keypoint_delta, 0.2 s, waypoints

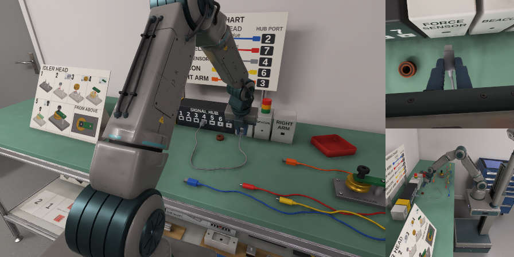R 181 416 773, 16 91 39, 92 0 -39, 16. Base. Camera 468, -1 46 89, 100 2 0

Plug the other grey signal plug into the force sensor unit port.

R500503500514499494485499506 B500500500
